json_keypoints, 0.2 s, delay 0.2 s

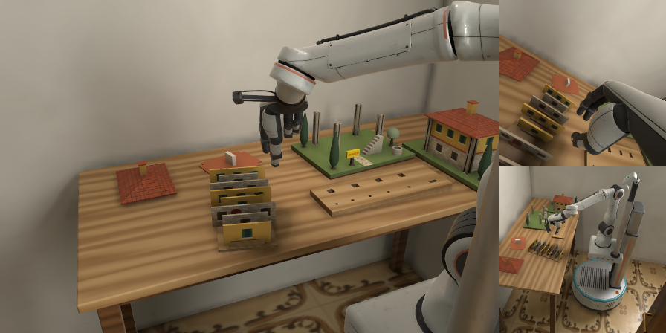R 525 195 177, 9 -3 -100, 96 -25 9, 40, tips 21 35 177, 34 98 179, 9 95 178, -14 57 94, -31 56 84. Base. Camera -330 565 621, 84 -30 -46, -35 -94 -3
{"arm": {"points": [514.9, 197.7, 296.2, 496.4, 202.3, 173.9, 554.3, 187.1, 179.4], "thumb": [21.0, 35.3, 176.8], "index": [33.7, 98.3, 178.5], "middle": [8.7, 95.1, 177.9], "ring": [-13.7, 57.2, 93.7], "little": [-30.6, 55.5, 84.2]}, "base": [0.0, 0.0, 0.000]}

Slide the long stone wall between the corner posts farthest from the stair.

{"arm": {"points": [480.8, 245.7, 247.3, 474.7, 247.0, 126.4, 506.0, 239.2, 129.0], "thumb": [21.0, 49.6, 176.9], "index": [33.7, 84.3, 178.5], "middle": [8.7, 83.7, 177.9], "ring": [-13.7, 57.2, 93.9], "little": [-30.0, 55.6, 83.8]}}
